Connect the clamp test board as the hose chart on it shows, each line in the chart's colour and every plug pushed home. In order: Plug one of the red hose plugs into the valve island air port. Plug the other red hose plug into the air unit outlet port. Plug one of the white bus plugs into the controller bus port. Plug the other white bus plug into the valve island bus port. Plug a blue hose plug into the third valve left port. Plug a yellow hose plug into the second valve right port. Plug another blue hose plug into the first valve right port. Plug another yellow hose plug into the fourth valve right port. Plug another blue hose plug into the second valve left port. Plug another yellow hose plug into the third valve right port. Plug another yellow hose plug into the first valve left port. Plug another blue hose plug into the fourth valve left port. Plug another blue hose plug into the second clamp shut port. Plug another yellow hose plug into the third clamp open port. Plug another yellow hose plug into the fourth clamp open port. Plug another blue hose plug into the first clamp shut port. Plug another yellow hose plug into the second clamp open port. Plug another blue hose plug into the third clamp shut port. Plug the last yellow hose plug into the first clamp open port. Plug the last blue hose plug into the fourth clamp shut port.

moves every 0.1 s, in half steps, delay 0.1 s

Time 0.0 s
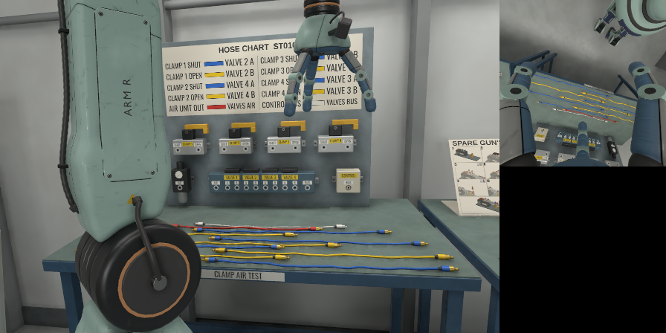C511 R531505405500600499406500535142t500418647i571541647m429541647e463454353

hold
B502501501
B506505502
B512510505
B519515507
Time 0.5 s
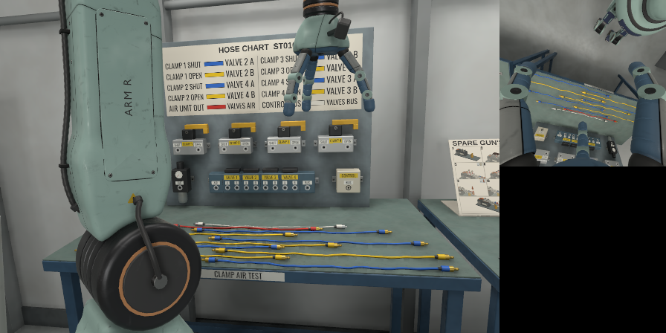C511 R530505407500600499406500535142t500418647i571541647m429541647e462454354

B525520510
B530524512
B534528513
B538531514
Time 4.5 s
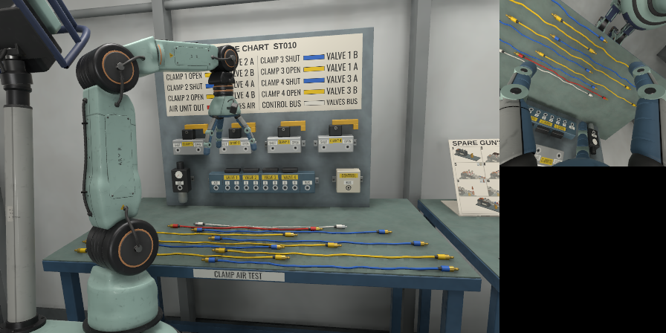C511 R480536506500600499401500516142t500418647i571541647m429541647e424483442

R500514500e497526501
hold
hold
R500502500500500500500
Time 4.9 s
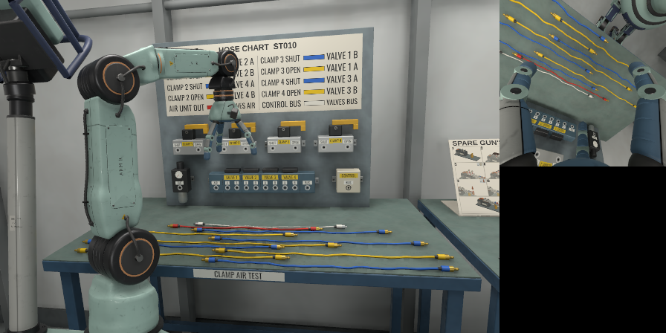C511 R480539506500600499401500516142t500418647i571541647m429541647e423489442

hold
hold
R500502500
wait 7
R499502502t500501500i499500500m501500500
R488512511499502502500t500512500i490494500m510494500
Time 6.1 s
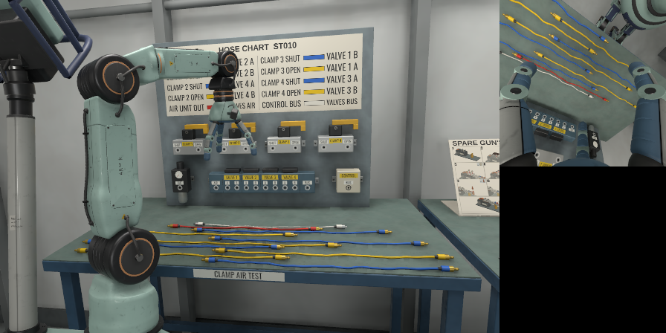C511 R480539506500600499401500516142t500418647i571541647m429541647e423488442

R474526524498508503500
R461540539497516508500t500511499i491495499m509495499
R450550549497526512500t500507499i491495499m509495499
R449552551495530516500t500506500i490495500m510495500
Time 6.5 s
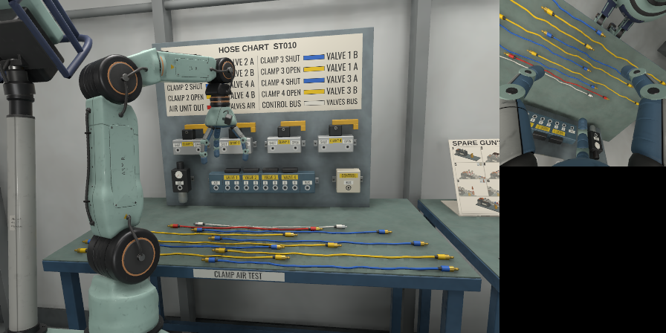C511 R475544511497600498402498522123t500430647i561535647m439535647e425489444

R450550549494530517500t500505500i490494500m510494500
R450550549495532516500t500506500i489494500m511494500
R449552548497532517500t500507500i490494500m510494500
R449552548496532518500t500508500i490494500m510494500
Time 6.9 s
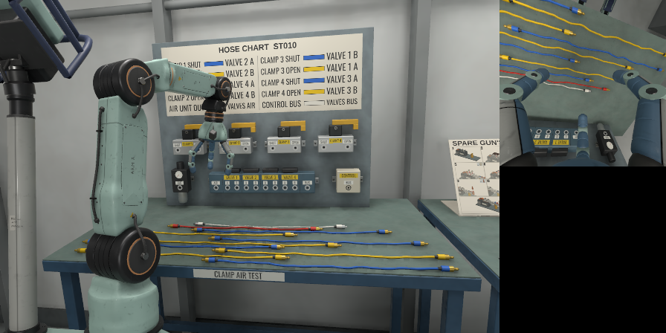C511 R464556522485599495411489544101t500438646i549528647m451528647e430490450

R450552549494532517500t500508500i490494496m510494496
R452550548495532516500t500509500i490494493m510494493
R452550548497532517500t500509500i489494488m511494488
R449552548497534517500t500510499i489494490m511494490
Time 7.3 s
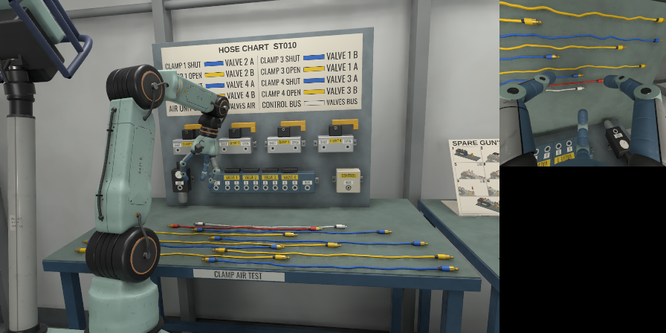C511 R453567533473596496426482565074t500448646i536521643m464521643e433492458

R452552548495534516500t500512493i490494493m510494493
R452552548494532517500t500512490i491494497m509494497
R454554547497532517500t500512488i494496499m506496499
R460564538497532517500t500511492i495497499m505497499
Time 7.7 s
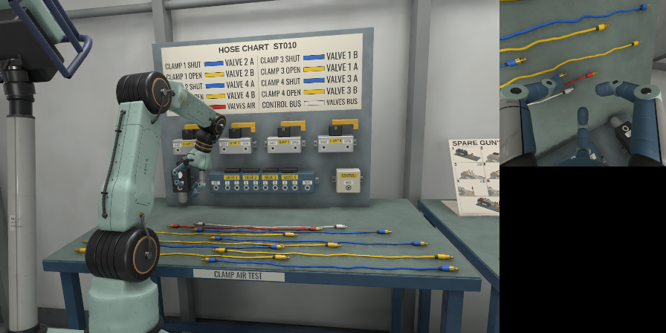C511 R441578544461592500447477582046t500462641i524514633m476514633e436496467

R468572529495530516500t500508496i496498500m504498500
R478584520497524512500t500506499
R488588509500516507500t500505500i498499500m502499500
R492574502t500505500
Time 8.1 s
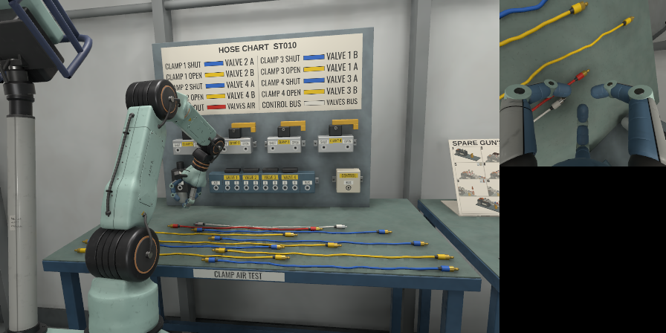C511 R434594551452587506468476592030t500473633i518511633m482511633e438500475

R493554500t500503499i499499499m501499499
R496534500t500505497i494496496m506496496
R498520499t500502499i497498499m503498499
R499510502t500505498i493496496m507496496
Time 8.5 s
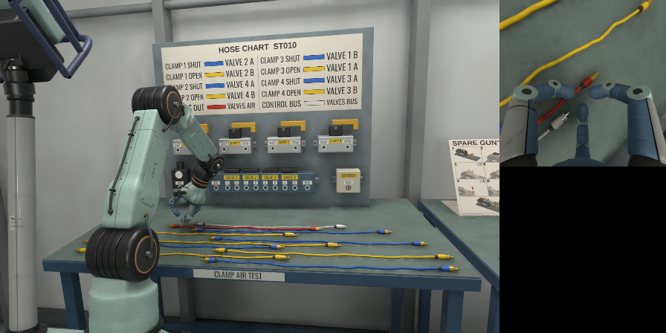C511 R432607552451587508471475593023t500479632i516509632m484509632e439503479

Rt500500502i503502502m497502502
hold
hold
hold
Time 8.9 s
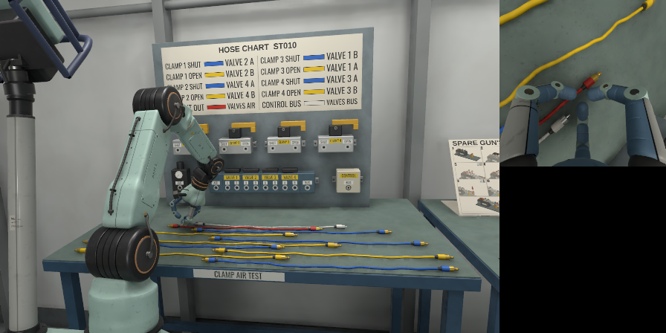C511 R432608552451587508471475592019t500481632i515508631m485508631e439503480

R497504501
R494508501
R493508503
R492508505500498500500
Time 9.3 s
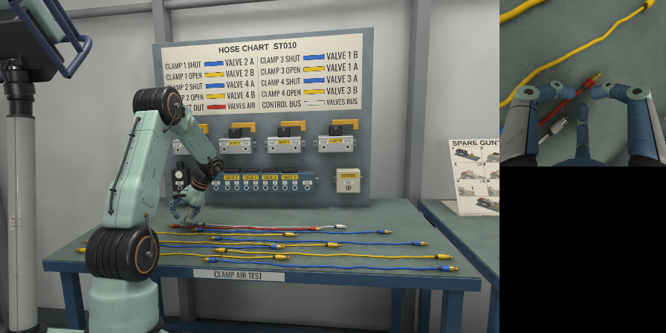C511 R431609552451587508471475592023t500480633i517510632m483510632e439504480

R492508505
R493508503
R493508503
R493508503499498502500
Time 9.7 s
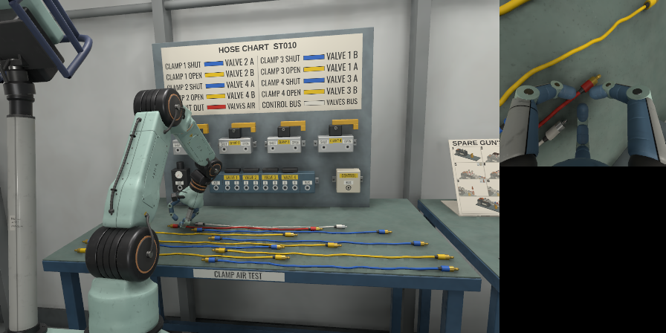C511 R430611553451587508470475592023t500480633i517510632m483510632e439505482

R492508505
R493510503
R494512501
R497510501
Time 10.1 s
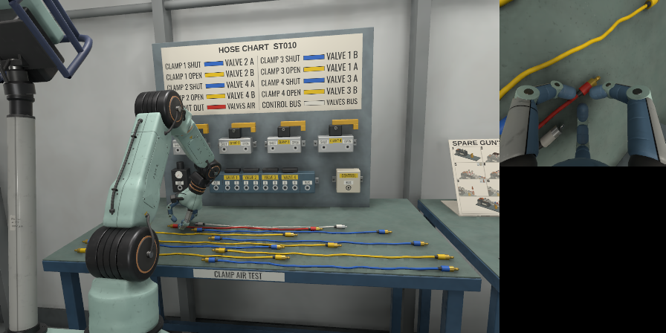C511 R428612554450586507470475592023t500480633i517510632m483510632e439506483

R499508502
R500508500
R500500500
Rt500499500
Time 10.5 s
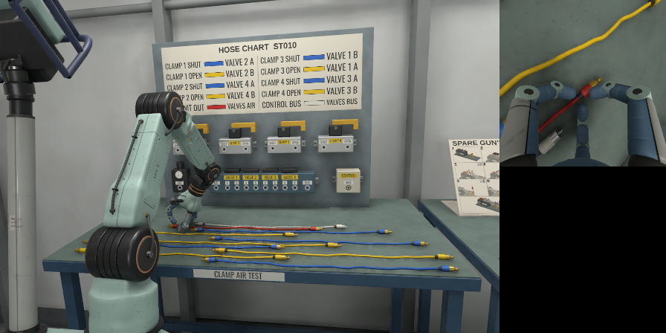C511 R428614554450586507470475592023t500481632i517510632m483510632e439506484

R500500500
hold
hold
hold
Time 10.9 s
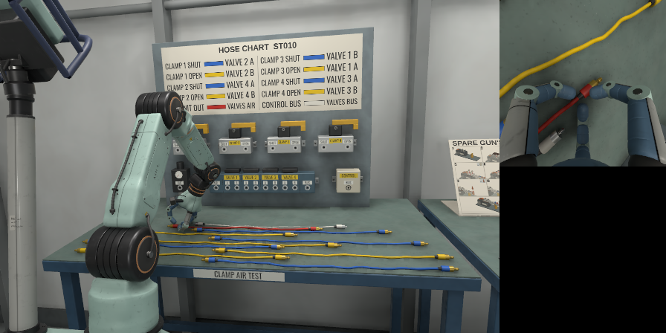C511 R428614554450586507470475592023t500480632i517510632m483510632e439506484

Rt500501500i499500500m501500500
R500506500t500505500i496498500m504498500
R500510500
R500512500t500504500i500500501m504497500
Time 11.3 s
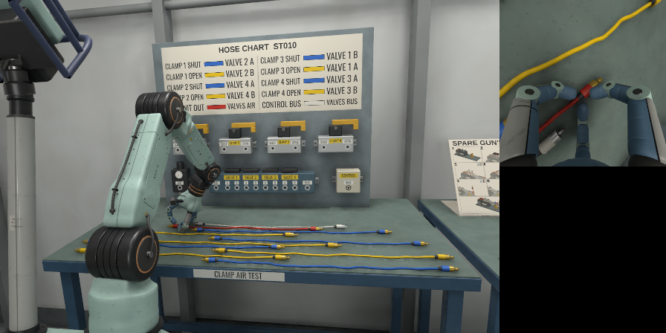C511 R428614554450586507470475592020t500483632i517510632m485509632e439506484

R500514500t500504500m504497500
R500516500m504497500
Rt500504501i500501501m504498500
Rt500498501m504498500
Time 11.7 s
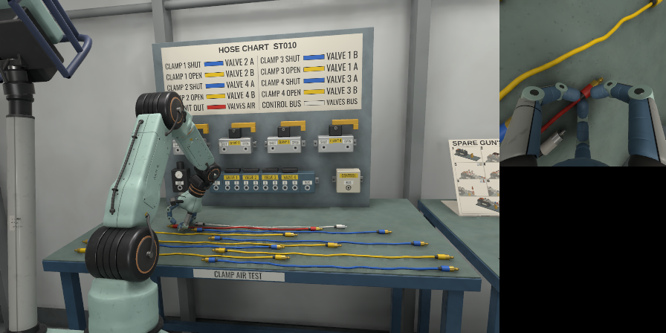C511 R428615553450586507470475592015t500487632i519510632m490506632e439507484

Ri500500501m504498500
R498514503t500499500m500499500
Rt500503499i496498499m504497497
R499504502t500504498m504498496
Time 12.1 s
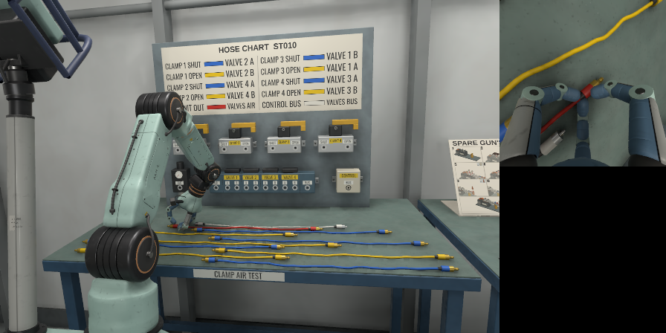C511 R428615553450586507470475592013t500487632i519510631m492505633e439507484

R499490502t500504498i495498498m505497496
R501474503
R503462499t500503499i498499499m504497497
R508452498
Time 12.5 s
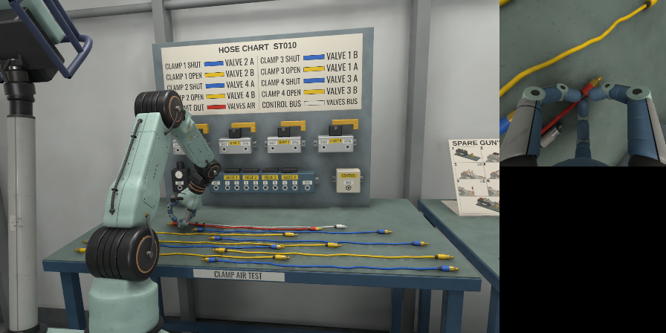C511 R428611554450587507470475592010t500488631i515509630m492506632e439506483

R510450499
R507468500
R503490499
hold
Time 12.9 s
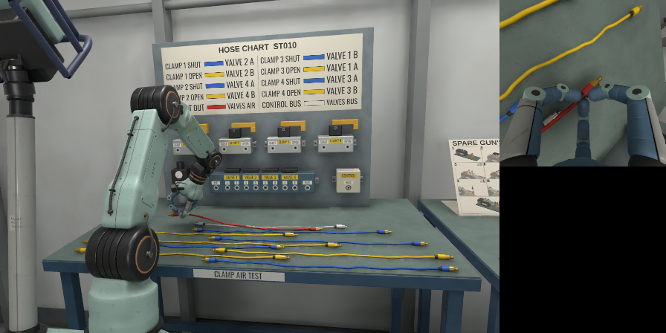C511 R430603553450587507470475592010t500489632i515509630m492506632e438503479

hold
R503494502499506502500
R506488506498516503500
R508482510497526505500
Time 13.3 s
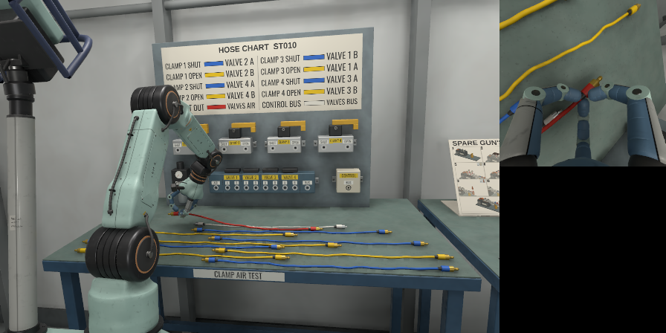C511 R430602554450586508473475593010t500489632i515509630m492506632e438503479

R511478512497532508500
R511476512497536508500
R511476512497536508500
R510476514497536508500
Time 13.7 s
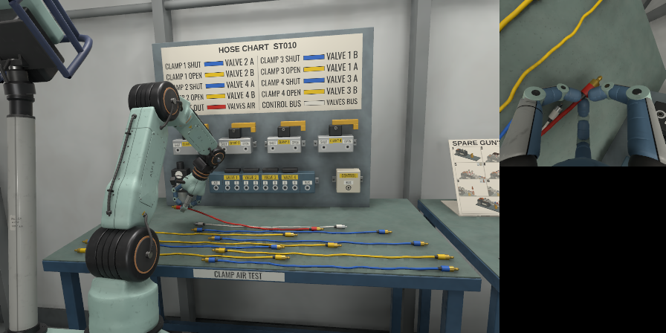C511 R433597557449584519498477597010t500489632i515509630m492506632e438501475

R512476515497536508500
R513476513497536508500
R513478513496536510500
R512480515497536508500
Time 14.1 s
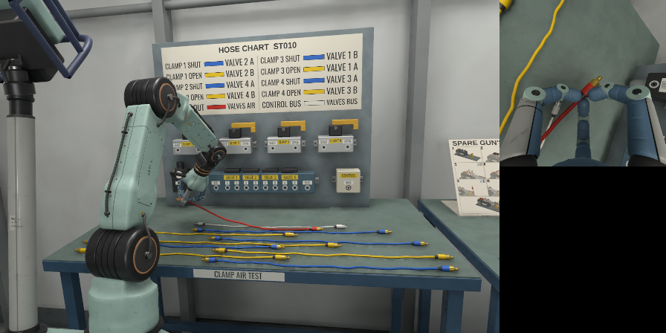C511 R435592560451581531526479594010t500489632i515509630m492506632e438498471

R514480516497536508500
R515480517497536508500
R515484517497536508500
R517486518497536508500
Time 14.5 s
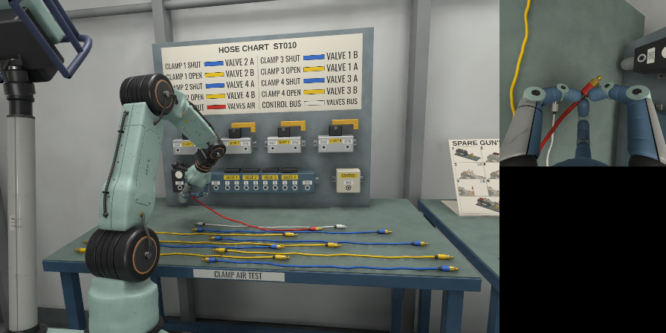C511 R439588564456579543552484584009t500489632i515509630m492506632e437496468

R517486518497536508500
R516488519497534508500
R518492521497534508500
R521494520497536508500
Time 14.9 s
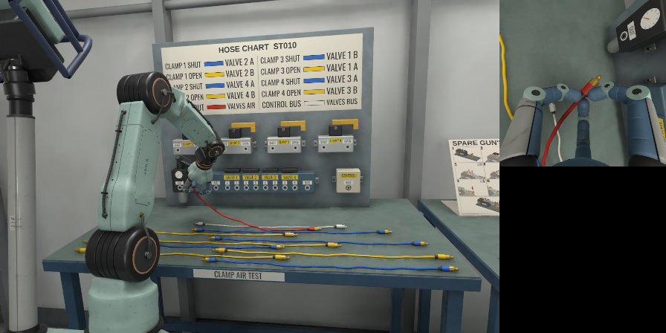C511 R443585568464578552574490567009t500489632i515508630m492506632e436495465

R519498519497536508500
R519502519497536508500
R521506520497536508500
R520508517496536507500
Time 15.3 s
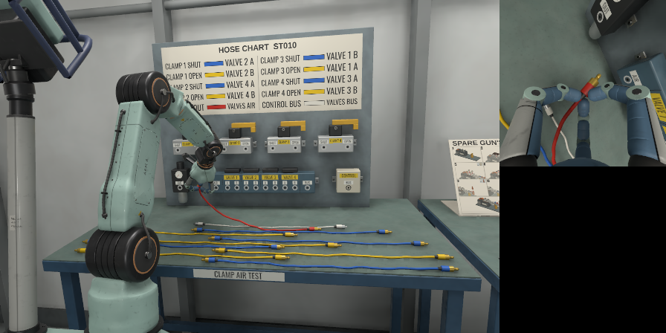C511 R448585573474577559589496544009t500489632i515508630m492506632e435495465

R520512517496536507500
R524520522499530506500
R528528527500524504500
R525526532499514502500
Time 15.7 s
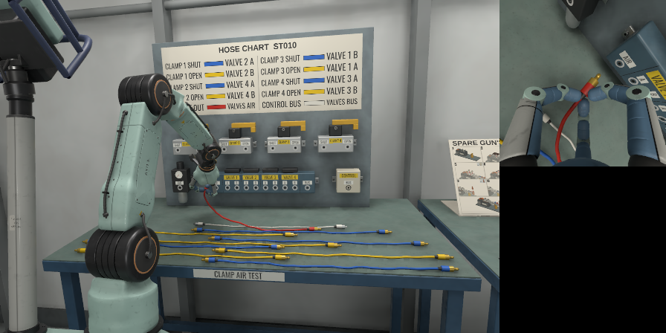C511 R453588577485577562598502521009t500489632i515508630m492506632e436496468

R517520534
R510514532
R507510530
R504506524
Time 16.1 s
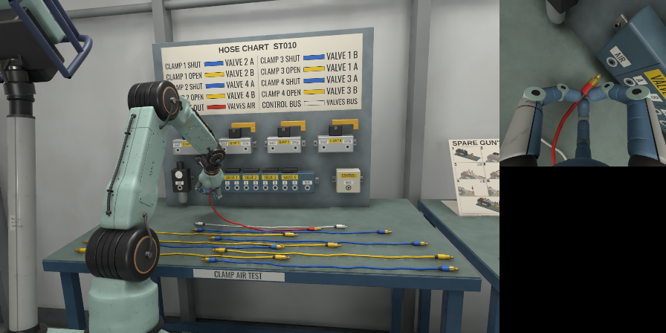C511 R457593584487577562598503518009t500489632i515508630m492506632e438500475

R502504515
R499500509
R500500504
hold
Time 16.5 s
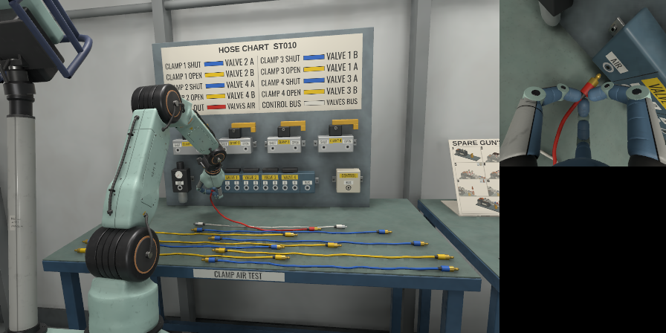C511 R457593588487577562598502518009t500489632i515508630m492506632e439502478

hold
hold
R502500501499502502500
R501500506
R503502511500502500500
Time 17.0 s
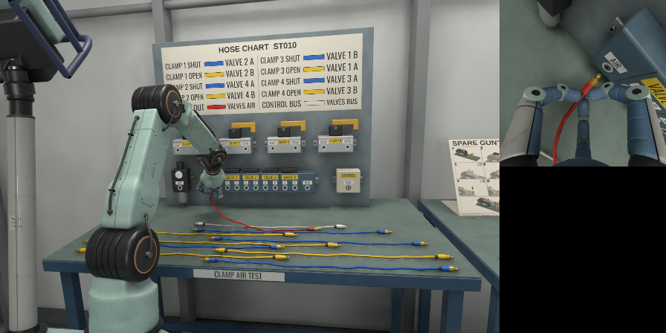C511 R458593588487577562599503517009t500489632i515508630m492506632e439502478

R503500511500504500500
R503500511
R503500511500502500500
R503500511500502500500
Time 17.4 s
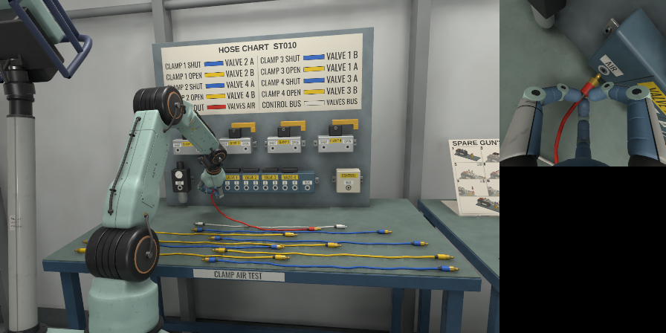C511 R458594590488578562599503515009t500489632i515508630m492506632e440503480

R501500510
R501500510
R499498509
R499496509
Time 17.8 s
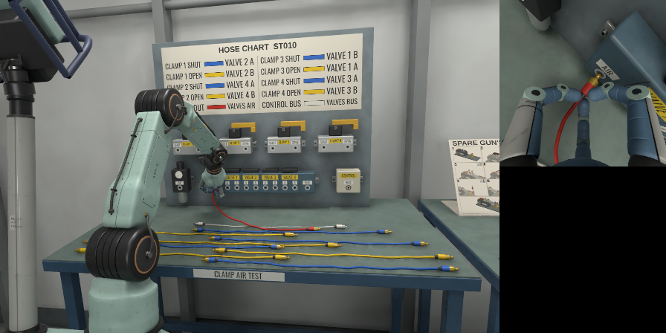C511 R459594593489578562599503514009t500489632i515508630m492506632e440504481

R497494508503502499500i499500501
R497494508506502499500
R498496511511504497500t500503499
R501500513514506497500
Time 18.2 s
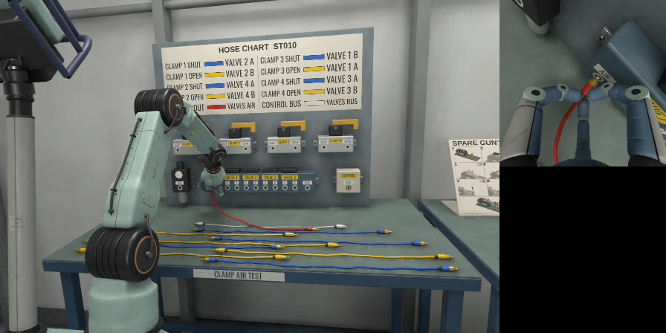C511 R458592594490576564599502513009t500489632i514509630m492506632e440504481

R503504514510504499500
R505502515
R505502515m505496497
R505504515t500504499i499499499
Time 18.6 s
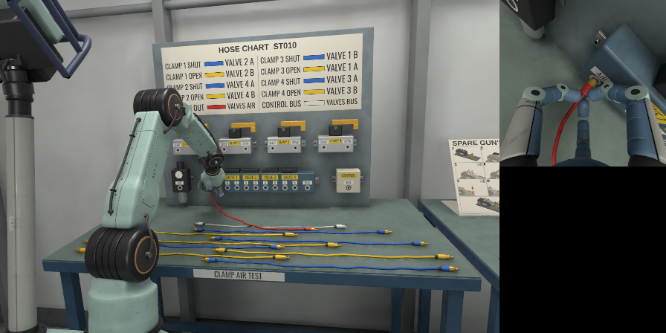C511 R458592595492572569599501511009t500489631i514508630m492506632e440504481

R505504515t500505498i498498498m506495496
R502498515i497498498m507495495
R500496512t500506498
R501500510t500506497i497498498m508494494
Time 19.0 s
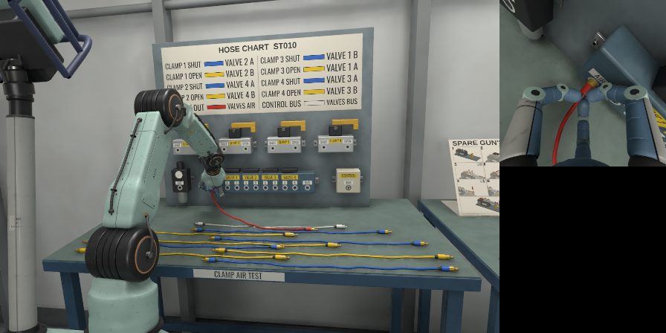C511 R459592596492572569599500511007t500489631i513507629m492506632e440505482

R503502511t500507497m509494494
R504504517i496498498m509493493
R504504519
R504502524t500508496i496498498m511492492
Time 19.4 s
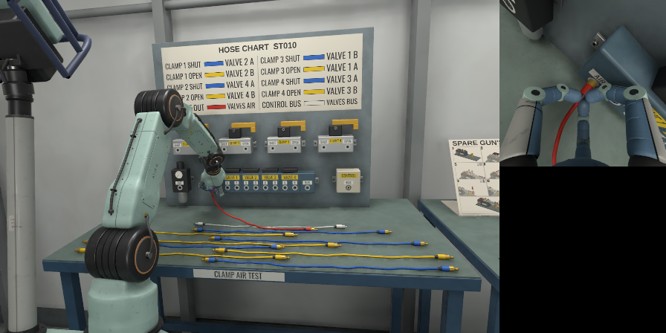C511 R459592596492572569599501512007t500489631i512507628m492506632e440505482

R505502529t500509496i495497498
R501504506500500500500t500509496m512492491
Ri494497497
Rt500510495m513491490
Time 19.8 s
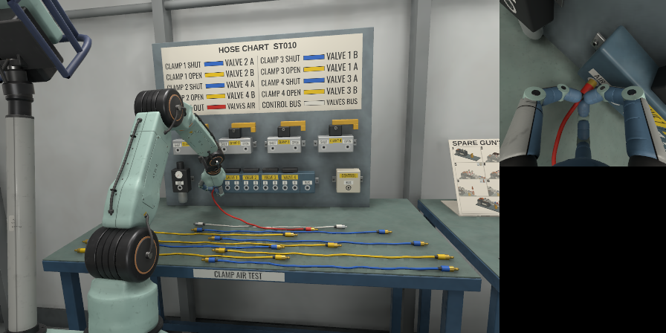C511 R458592596491572569599501512004t500490631i509505627m493506632e440505482

R502502508500502500500
R502502508
hold
R503502507
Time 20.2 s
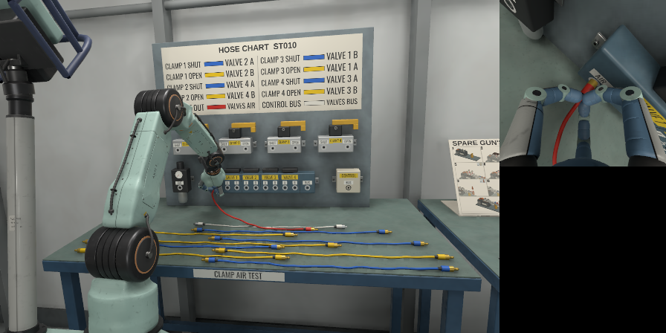C511 R458592596492572569599501511003t500490631i508504626m493507632e440505482

R503500502
R502500497
R501500494t500510494i497499499m513489489
R500500493
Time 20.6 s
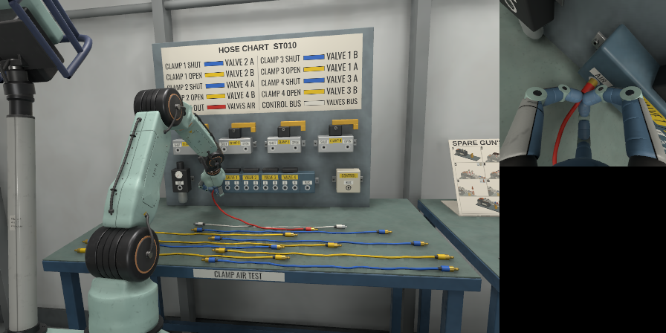C511 R458592596492572569599501511002t500491632i508504626m493507632e440504481

R500500493
Rt500510493i496498498m514489488
Rt500511493
hold
Ri495498497m515488487
Rt500511492
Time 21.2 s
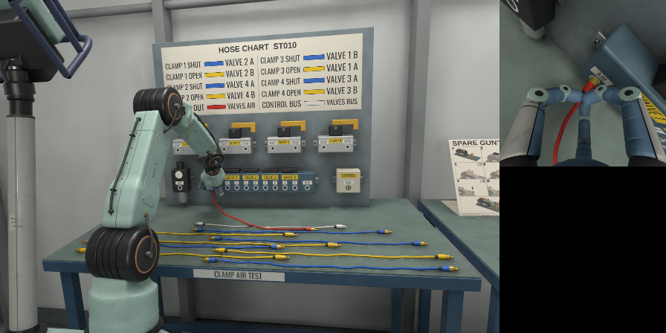C511 R458592595492572569599501511001t500492633i507504628m494507634e439504481

Rm515488487
R501502498t500507494i498499499m511491490
R502502501t500498498i503502503m500497496
R501502498t500491500i508505504m492501498
R499500494t500490500i508505504m490502499
R497498489t500491500m490502500
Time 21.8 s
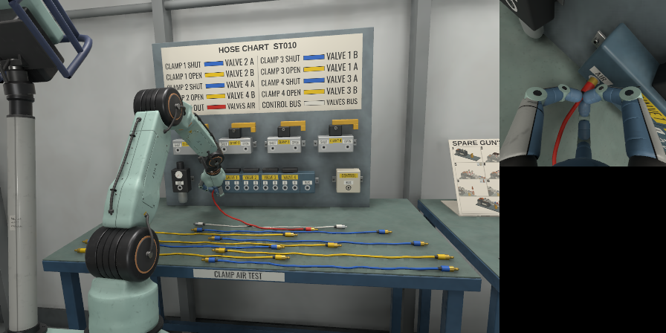C511 R459592595492572569599501511006t500489632i510505630m492507632e439504481

R499498487i504502502m494502501
R499494487t500498500i503502501
R498486485m499501500
R497470475
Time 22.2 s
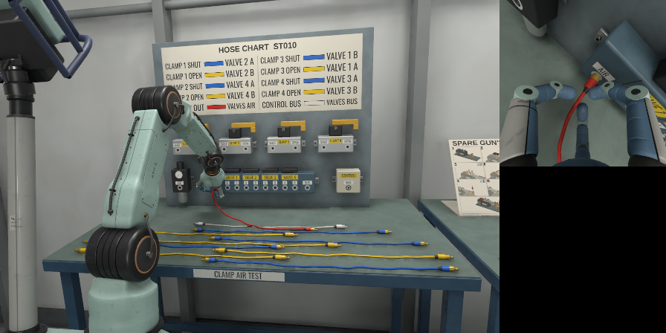C511 R458592593492572569599501511022t500480632i516509632m483509632e439503479

R493458465
R494456461498502499500
R497462460498506499500
R504462448496516500500
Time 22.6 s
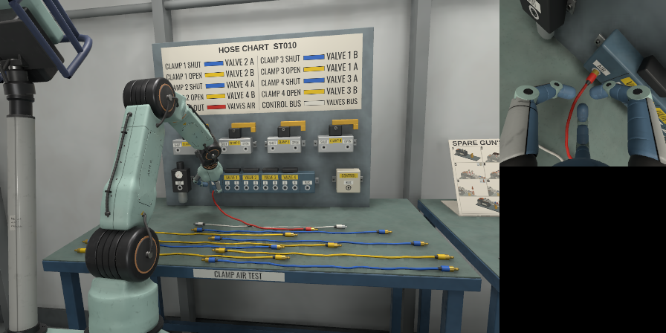C511 R457584586493572569599500511024t500480633i517510633m483510632e436498471

R514460436491528499500
R534472438489532498500
R555492449488534500500
R570508459488536500500
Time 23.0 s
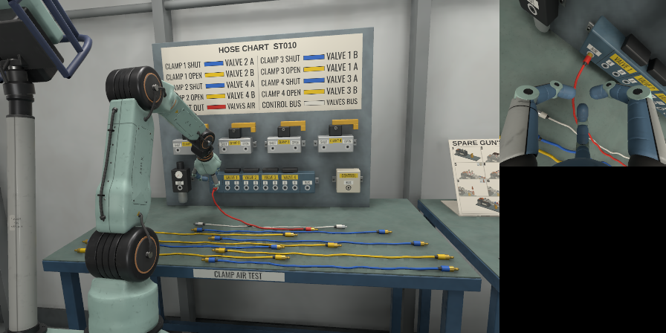C511 R460576573505575565600500493024t500480633i517510633m483510632e432492458

R574514464488536497500
R576516465488536497500
R579516464488538497500
R579516464488538497500
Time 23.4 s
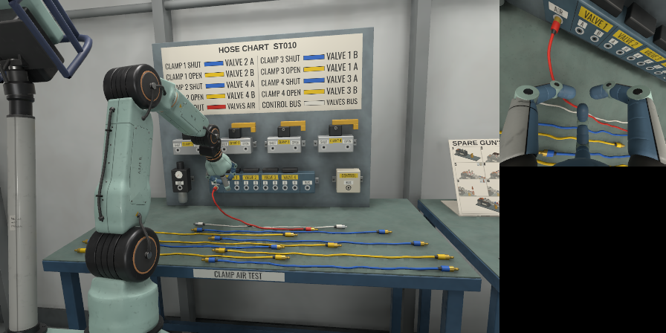C511 R476579564521580555594497467024t500480633i517510633m483510632e432492457

R578516466487536499500
R578516466488536500500
R581516465488538497500
R578516466488538497500
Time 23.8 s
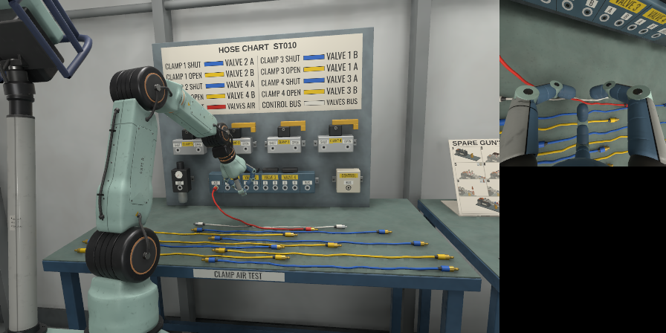C511 R493582555535585540582493443024t500480633i517510633m483510632e435493460

R578516466488536497500
R579518464488536497500
R578518466488536497500
R578516466489536498500
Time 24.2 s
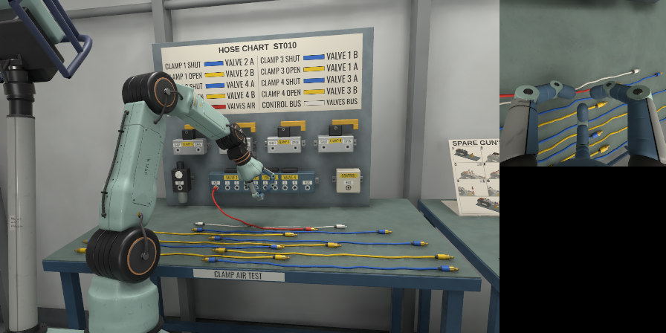C511 R511585546545587522563486424024t500480633i517510633m483510632e440496466

R579518467489536498500
R579522467488536497500
R575528467489534495500
R564548474492526497500
